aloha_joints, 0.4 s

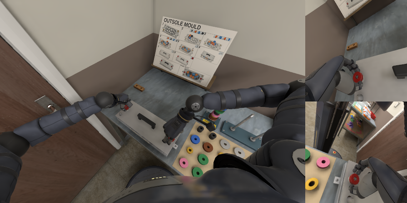R joints 78 66 -109 131 99 -48 -61, 279 -162 84, 1 -1 -100, -40 92 -1, 37, tips 15 21 124, 24 73 126, 6 73 125, -10 41 57, -22 41 51. L joints 60 34 -80 105 38 -63 48, 534 49 83, 0 0 -100, -89 46 0, 27, tips 15 -26 124, 24 -67 125, 6 -68 126, -10 -41 65, -21 -39 59. Torso joints 725. Base. Head -14 52. Camera 122 -19 629, 60 -15 -79, -25 -97 0
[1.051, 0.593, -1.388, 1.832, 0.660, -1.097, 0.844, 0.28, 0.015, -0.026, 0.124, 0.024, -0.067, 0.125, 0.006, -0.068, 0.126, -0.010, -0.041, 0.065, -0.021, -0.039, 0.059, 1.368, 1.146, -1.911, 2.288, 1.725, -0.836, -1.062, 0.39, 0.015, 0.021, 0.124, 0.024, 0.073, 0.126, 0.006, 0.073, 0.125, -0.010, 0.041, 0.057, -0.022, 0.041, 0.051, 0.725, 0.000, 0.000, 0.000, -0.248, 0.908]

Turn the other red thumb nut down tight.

[1.195, 0.637, -1.514, 1.670, 1.282, -0.792, -0.047, 0.11, 0.015, -0.038, 0.121, 0.023, -0.061, 0.124, 0.006, -0.062, 0.124, -0.010, -0.041, 0.061, -0.020, -0.040, 0.055, 1.417, 0.909, -1.908, 2.147, 1.909, -1.173, -1.592, 0.40, 0.015, 0.021, 0.124, 0.024, 0.074, 0.126, 0.006, 0.073, 0.125, -0.010, 0.040, 0.063, -0.020, 0.038, 0.058, 0.726, 0.000, 0.000, 0.000, -0.247, 0.908]
